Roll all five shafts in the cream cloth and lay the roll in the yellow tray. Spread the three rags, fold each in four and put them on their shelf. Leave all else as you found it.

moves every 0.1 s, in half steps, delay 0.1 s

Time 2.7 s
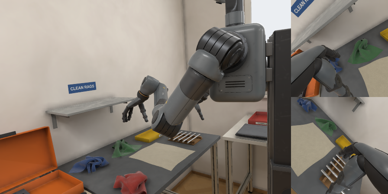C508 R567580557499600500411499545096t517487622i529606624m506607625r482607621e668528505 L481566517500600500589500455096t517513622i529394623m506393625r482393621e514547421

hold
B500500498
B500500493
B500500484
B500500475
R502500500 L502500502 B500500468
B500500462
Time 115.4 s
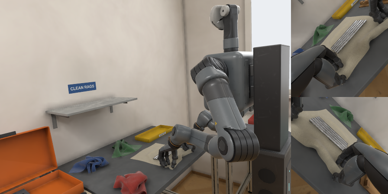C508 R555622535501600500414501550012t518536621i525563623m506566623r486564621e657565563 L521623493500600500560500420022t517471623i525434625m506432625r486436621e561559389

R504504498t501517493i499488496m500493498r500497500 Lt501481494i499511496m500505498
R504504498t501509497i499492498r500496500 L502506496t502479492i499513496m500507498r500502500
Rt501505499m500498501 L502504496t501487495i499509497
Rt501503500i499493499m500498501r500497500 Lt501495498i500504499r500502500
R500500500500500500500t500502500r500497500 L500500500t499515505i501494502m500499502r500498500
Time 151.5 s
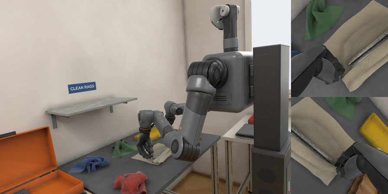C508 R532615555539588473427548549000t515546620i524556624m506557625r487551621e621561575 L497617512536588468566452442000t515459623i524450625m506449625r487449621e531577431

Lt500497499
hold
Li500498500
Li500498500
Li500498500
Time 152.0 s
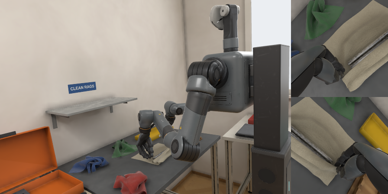C508 R532615555539588473427548549000t515546620i524556624m506557625r487551621e621561575 L497617512536588468566452442000t515459623i524450625m506449625r487449621e531577431

Li500498500
Li500498500
Li500498500
Lt500498499i500498500
Li500498500
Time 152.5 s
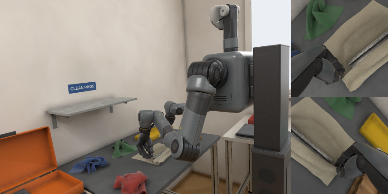C508 R532615555539588473427548549000t515546620i524556624m506557625r487551621e621561575 L497617512536588468566452442000t515459623i524450625m506449625r487449621e531577431

Li500498500
Li500498500
Li500498500
Li500498500
Li500498500
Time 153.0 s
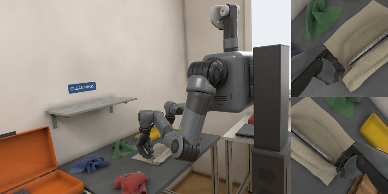C508 R532615555539588473427548549000t515546620i524556624m506557625r487551621e621561575 L497617512536588468566452442000t515460622i524450625m506449624r487449621e531577431

Li500498500
Li500498500
Li500498500
Li500498500
Li500498500
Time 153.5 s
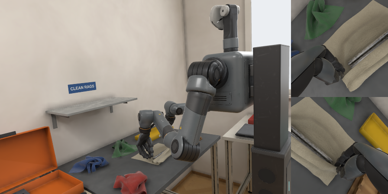C508 R532615555539588473427548549000t515546620i524556624m506557625r487551621e621561575 L497617512536588468566452442000t515460622i524450625m506449624r487449621e531577431

Li500498500
Li500498500
Li500498500
Li500498500
Li500498500
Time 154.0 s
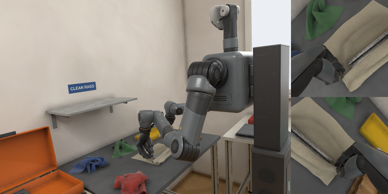C508 R532615555539588473427548549000t515546620i524556624m506557625r487551621e621561575 L497617512536588468566452442000t515460622i524450625m506449624r487449621e531577431

Li500498500
Li500498500
Li500498500
Li500498500
Li500498500
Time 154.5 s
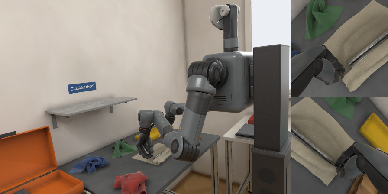C508 R532615555539588473427548549000t515546620i524556624m506557625r487551621e621561575 L497617512536588468566452442000t515460622i524450625m506449624r487449621e531577431

Li500498500
Li500498500
Li500498500
Li500498500
Li500498500
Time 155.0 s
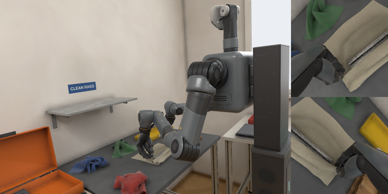C508 R532615555539588473427548549000t515546620i524556624m506557625r487551621e621561575 L497617512536588468566452442000t515460622i524450625m506449624r487449621e531577431

Li500498500
Li500498500
Li500498500
Li500498500
Li500498500
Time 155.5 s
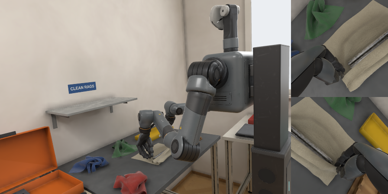C508 R532615555539588473427548549000t515546620i524556624m506557625r487551621e621561575 L497617512536588468566452442000t515460622i524450625m506449624r487449621e531577431

Li500498500
Li500498500
Li500498500
Li500498500
Li500495501
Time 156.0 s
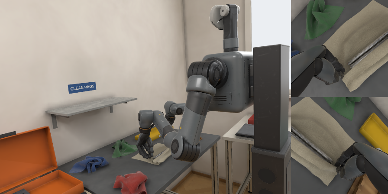C508 R532615555539588473427548549000t515546620i524556624m506557625r487551621e621561575 L497617512536588468566452442000t515460622i524450625m506449624r487449621e531577431

R500502502504500504500 L498498498t500503500i501491502m500496500r500495500
R498504502506500508500 L498496494502500502500t500513501i501485502m500487501r499493500
R498504504507500512500 L496492490506498506500t500519501i502480501m500483501r498483500
R498502504509502514500 L495490488506498508500i502483499m500486500
R500504502511502514500e518500503 L495488486506498508500i501491498
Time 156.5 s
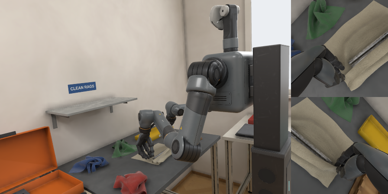C508 R531616556533591477424541552000t515546620i524556624m506557625r487551621e624562574 L496616511534590471568456441023t515474623i525434627m506435625r486436621e532577428

R500506502511500512500 L495486484508498508500t501502500r500496500
R498504504509502512500 L493486480510498508500i500499499
R498504502509502514500 L491484480510498510500i500500499
R498504502509502514500 L491482478509498512500
R498504502509500512500 L491484480509498512500t500499500i500501500
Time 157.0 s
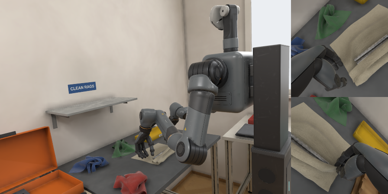C508 R530617557520597485421525556000t515546620i524556624m506557624r487551621e629562574 L493612506526594479572467439032t516478623i526429625m506430625r485430621e536576420

R498504504509500512500 L491486482508498510500
R498504504508500510500t505521490 L493486484508498508500t501499500i500501500
R494502508506500506500t504513494i499489495m500495497r500503501 L495488486506498508500
R488500511504500504500t503497500i500499498m500501499r499508501 L497492488504498506500
R483500513502500504500t502486503i501506500m500506500r499507499 L496494492504498504500
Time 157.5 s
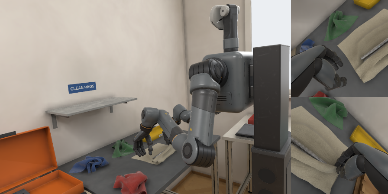C508 R528618559511599492419514557000t515545620i524556624m506557624r487554621e631563573 L491608501517598486576478439031t517477623i526430625m506430625r485430621e540574413

R483500513502502504500t502484503i501507500m500506500r499507499 L496496496
R486498511502502504500t501486502i501507501r499506500 L498498498502500502500
R486496511t500495501i500503501
R488490509502502502500
R492484506t500502500i500499500
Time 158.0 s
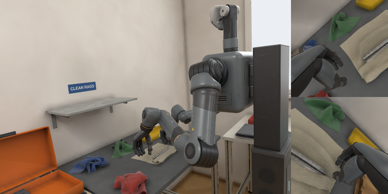C508 R524618562509599493420511558018t517529624i525564625m506563624r486563621e628563573 L491607501515598488577481439031t517477623i526430625m506430625r485430621e541574412

R494482504502504500500
R496480504500504500500
R496480502500504500500
R498482504500504500500
R498488502
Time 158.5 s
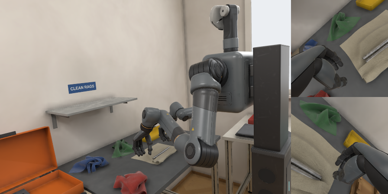C508 R523613563508599494422510561016t517531624i525563625m506563624r486563621e627563574 L491607501515598488576481439031t517477623i526430625m506430625r485430621e541574412

hold
hold
hold
R501500484498500498500t499504500i500495500m500496500r500496500
R499500466498500496500e486502495
R496498452496500494500t500503499i500498499m500499500
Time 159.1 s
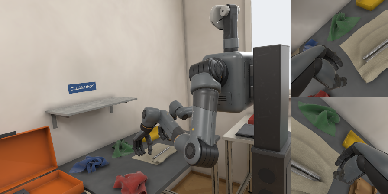C508 R523612560509599493422512562010t517533624i525560625m506560624r486560621e626563573 L491607501515598488576481439031t517477623i526430625m506430625r485430621e541574412

R494496444494502494500t501511497i500495498m500497499
R497496438494500494500t500502500i500499500m500499500
R497496436494500494500t501506498i500496499m500498499
R497496438494500492500t501509497i499494498m500497499
R497498438494500492500t500496502i500502501m500500501
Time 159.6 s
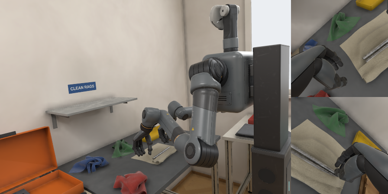C508 R522611543516598488424520561000t518542621i524555623m506558623r486559621e618566568 L491607501515598488577480439031t517477623i526430625m506430625r485430621e541573412

R497498438494500494500
R497498438494500494500
R497498438494500492500t500497500e469506479
R496502444494500492500
R500512464
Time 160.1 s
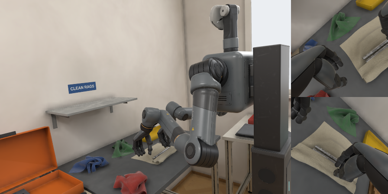C508 R522610528522596483425528560006t517536624i525558625m506558625r486559621e610569561 L491607501515598488577481439031t517477623i526430625m506430625r485430621e541574412

R501520484
R500516496498500500500
R500506500
hold
hold
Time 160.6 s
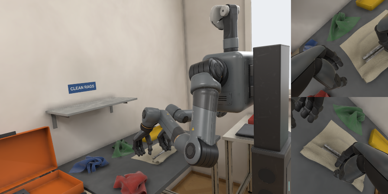C508 R522613524523596481425530560007t517535623i525558625m506558625r486559621e610570559 L491607501515598488576481439031t517477623i526430625m506430625r485430621e541574412

hold
R500502500
R500504500
R500506500
R500506500
R502504500
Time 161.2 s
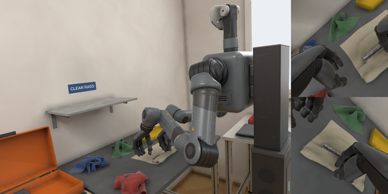C508 R522614524523596482425530560007t517535623i525558625m506558625r486559621e610570559 L491607501515598488576480439031t517477623i526430625m506430625r485430621e541574412

R502504500
R500504500
R500506500
R500506500
hold
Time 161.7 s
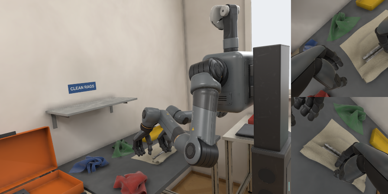C508 R522616524523596481425530560007t517535623i525558625m506558625r486559621e611570559 L491607501515598488576480439031t517477623i526430625m506430625r485430621e541574412

R500504502
R500506502
R500506500
R500504500
R500504500
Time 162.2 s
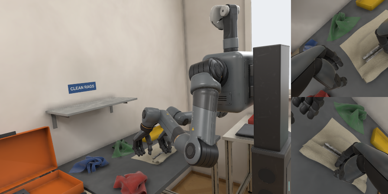C508 R522617524523596482425530560007t517535623i525558625m506558625r486559621e611570559 L491607501515598488576480439031t517477623i526430625m506430625r485430621e541574412

R500504500
R500504500
hold
hold
hold
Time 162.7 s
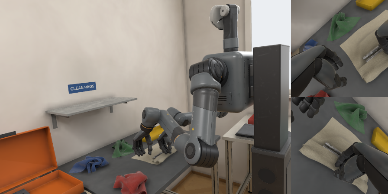C508 R522618524523596482425530560007t517535623i525558625m506558625r486559621e611570559 L491607501515598488576481439031t517477623i526430625m506430625r485430621e541574412

R494500506
R488500511
R485500513
R485500513
R486500511
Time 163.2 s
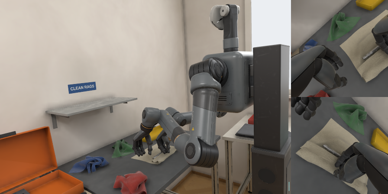C508 R519618527523595481425530560007t517535623i524558624m506558625r486559621e609569559 L491607501515598488576481439031t517477623i526430625m506430625r485430621e541573412

R486500511
R485500513i500502501
R483500513
R483500513
R486500511i500502500
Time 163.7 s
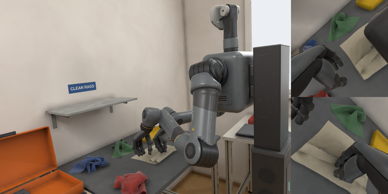C508 R514618531523596481425530560007t517535623i524558625m506558625r486559621e606568560 L491607501515598488577481439031t517477623i526430625m506430625r485430621e541573412

R485500513i500502500
R485500513
R485500513
R486500511
R492500506
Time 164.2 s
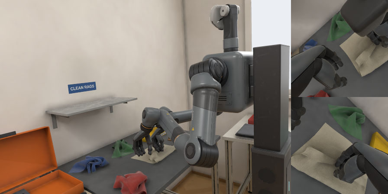C508 R510618534523595482425530560007t517535623i525559625m506558625r486559621e603567560 L491607501515598488577481439031t517477623i526430625m506430625r485430621e541574412

Ri500502500
hold
R500500500
hold
Ri500500501
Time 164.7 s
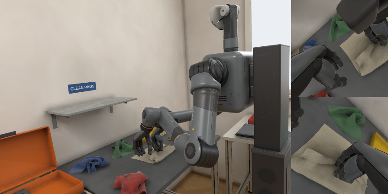C508 R510618534523596482425530560007t517535623i525560625m506558625r486559621e603567560 L491607501515598488576481439031t517477623i526430625m506430625r485430621e541574412

Rm500501500
Lt500498500i500503500m500503500r500503500
R494500506i500499500 Lt500492500i499509500m500509500r501508500
R488502509e488492505 Lt500489500i499511500m500511500r501511500
R484502511 Lt500491500i499506500m500506500r500505500
R485504513 Lt500497500i500504500m500503500r500504500
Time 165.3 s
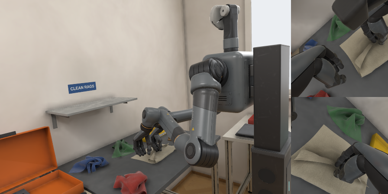C508 R508618535523595482425530560007t517535623i525559625m506559625r486559621e601566560 L491607501515598488577481439011t517467623i525440625m506440625r486439621e541574412

R486504511 Lt500501500
R488502511 L502500500t500497499i500504499m500503499
R495486512 L508502504498500498500t500499500i500501499m500501499
R507470512 L516506511t500498499i500501499
R525468517 L523508519496500496500t501495499i500503499m500501500
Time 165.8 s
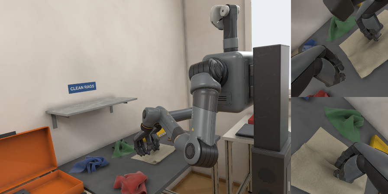C508 R507615539523596482425529560007t517535623i525559625m506559625r486559621e600564562 L493608502517598487576479439006t517465623i524443624m506442624r486441621e541574413

R543476524 L531510525494500494500t501491497i500505498m500503499e491506522
R555488530 L537512530494500494500t501490497i500505498
R559496531 L539514530494500494500t500494498i500503499
R559500529 L533520523494500494500t500498499i500501500
R555502528 L521522517496500494500t500506502i500498501m500498501
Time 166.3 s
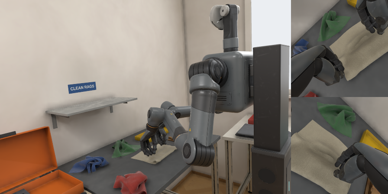C508 R522612547523596482425529560007t517535623i525559625m506559625r486559621e615566567 L502613509522596482575471440000t517458621i524446623m506445623r486441621e540576419

R541510522e541498516 L512522509t499507503i500495502m500497502
R526518511e526498511 L504518502
R510514504 L500510500
Lm500499500
hold
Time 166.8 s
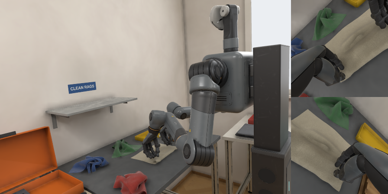C508 R526615550523596482425529560007t517535623i525559625m506559625r486559621e621565570 L503616510523595481575470440007t516465624i525441625m506442625r486441621e540577420

hold
R493500486 L492492494t500502500i500498500m500498500r500498500
R485498471 L483482485t500508500i501492500m500492500r499492500
R478498461 L475478481t500511500i501489500m500489500r499491500
R476498457 L471478479500500502500r499492500
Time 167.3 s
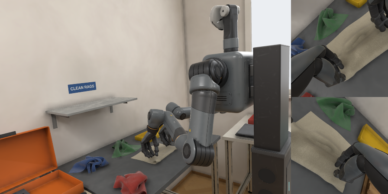C508 R523615544523596482425530560007t517535623i525559625m506559625r486559621e617567567 L500613508524595481574470440021t516472624i525434625m506434625r486434621e539576419

R478498457 L469480479502500504500
R478498459 L467484481506500506500
R476498459 L465486480506500508500r500499500
R478500459 L465488480506500508500
R481510467 L471492483506500506500
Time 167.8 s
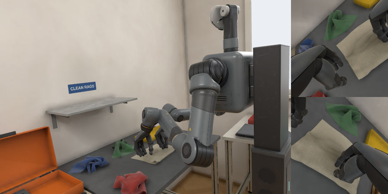C508 R517614533523596482425530560007t517535623i525559625m506559625r486559621e609568562 L490608502518597485576477439030t516476624i526430625m506430625r485430621e538574414

R485516477 L477492487504500506500
R492512490 L486494493502500504500
hold
R500500500
hold
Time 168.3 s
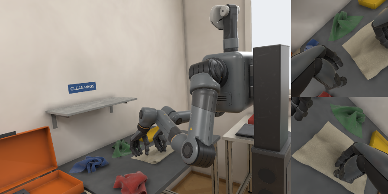C508 R515617530523596482425530560007t517535623i525559625m506559625r486559621e607569559 L487607500515598487577480439030t516476624i526430625m506430625r485430621e538573412

hold
R500502500
R500506500
R502508500
R502508500
R502506500
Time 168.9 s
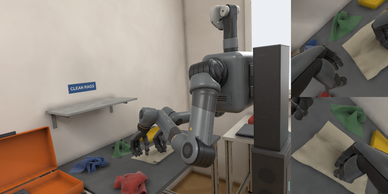C508 R515618530523596482425529560007t517535623i524558625m506559625r486559621e607569559 L487607500515598487577480439030t516476624i526430625m506430625r485430621e538573413

hold
Ri500501500
hold
Ri500502500
hold
